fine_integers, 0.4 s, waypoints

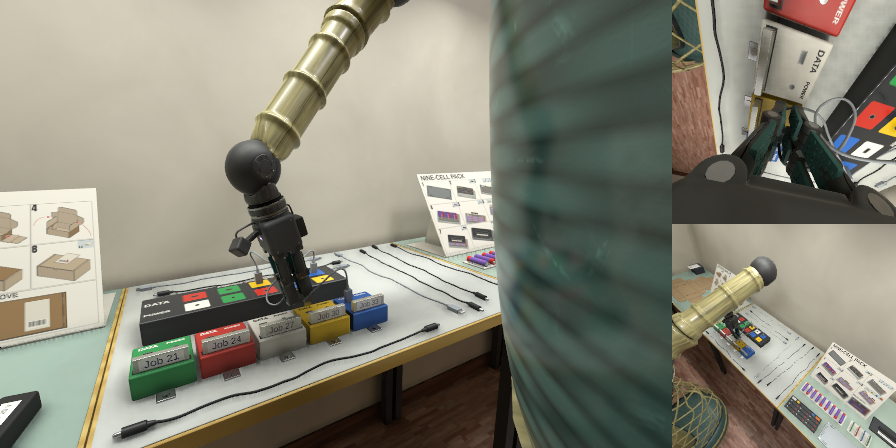R 568 -185 866, -9 -27 -96, 94 -34 0, 8. Base. Camera 153 178 1096, 65 -74 -20, -75 -66 -2
56809,-18476,86616,24165,16959,-3484,781,0,0,0

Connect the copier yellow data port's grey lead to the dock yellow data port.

56789,-18392,85833,24255,16885,-3619,6,-2,0,1
